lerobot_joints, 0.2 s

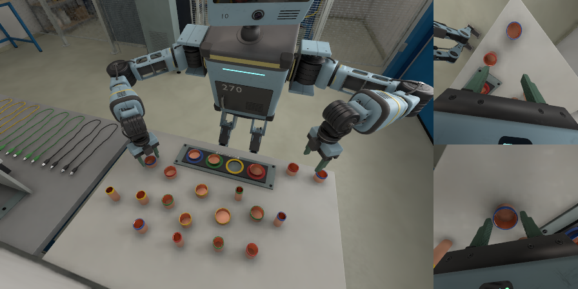R joints 98 59 -86 105 81 -84 -14, 474 -321 37, -1 0 -100, -87 50 1, 60. L joints 115 74 -87 131 94 -93 -4, 367 325 153, 1 -1 -100, 87 49 1, 70. Torso joints 445. Base. Camera 876 118 727, -63 -20 -75, -30 95 0
{"right_j1.pos": 97.9, "right_j2.pos": 58.8, "right_j3.pos": -86.5, "right_j4.pos": 104.7, "right_j5.pos": 81.1, "right_j6.pos": -83.8, "right_j7.pos": -14.0, "right_grip.pos": 55, "left_j1.pos": 115.0, "left_j2.pos": 74.5, "left_j3.pos": -87.2, "left_j4.pos": 130.5, "left_j5.pos": 94.0, "left_j6.pos": -93.0, "left_j7.pos": -4.5, "left_grip.pos": 63, "t1.pos": 445.4, "forward.pos": 0.0, "left.pos": 0.0, "turn_left.pos": 0.0}

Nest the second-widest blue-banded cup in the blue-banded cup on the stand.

{"right_j1.pos": 97.9, "right_j2.pos": 58.8, "right_j3.pos": -86.5, "right_j4.pos": 104.7, "right_j5.pos": 81.2, "right_j6.pos": -83.8, "right_j7.pos": -14.0, "right_grip.pos": 37, "left_j1.pos": 115.0, "left_j2.pos": 74.5, "left_j3.pos": -87.2, "left_j4.pos": 130.5, "left_j5.pos": 94.0, "left_j6.pos": -93.1, "left_j7.pos": -4.5, "left_grip.pos": 63, "t1.pos": 445.4, "forward.pos": 0.1, "left.pos": 0.0, "turn_left.pos": 0.0}
